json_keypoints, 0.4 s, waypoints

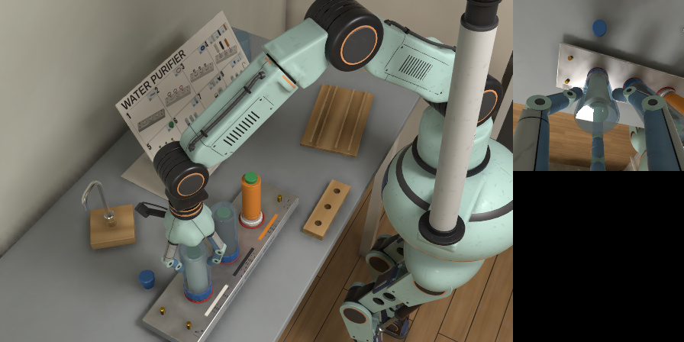R 317 498 164, 0 -1 -100, -26 -97 1, 52, tips 0 -35 147, 28 16 146, -31 16 147. Base. Camera -135 1033 1189, 33 -57 -75, -87 -50 0
{"arm": {"points": [317.6, 498.9, 284.0, 326.5, 532.9, 163.8, 307.9, 463.6, 164.2], "thumb": [0.0, -35.2, 146.8], "index": [27.5, 15.8, 146.0], "middle": [-30.9, 16.1, 146.7]}, "base": [0.0, 0.0, 0.000]}

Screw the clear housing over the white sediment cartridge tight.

{"arm": {"points": [317.1, 498.3, 284.2, 321.4, 537.4, 164.0, 312.1, 458.4, 164.3], "thumb": [0.0, -40.0, 146.9], "index": [31.6, 17.7, 146.1], "middle": [-34.9, 18.9, 146.9]}, "base": [0.0, 0.2, 0.000]}
